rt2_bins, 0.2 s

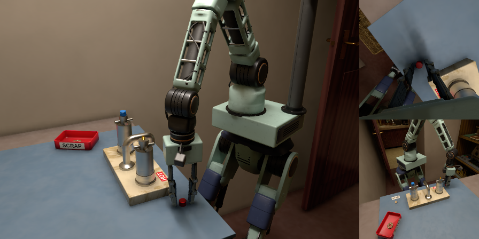R 463 90 39, -1 0 -100, 82 -57 -1, 36. Base. Camera 992 601 581, -66 -65 -39, -70 71 0

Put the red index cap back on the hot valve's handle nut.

0 128 128 128 128 128 128 206 128 128 128
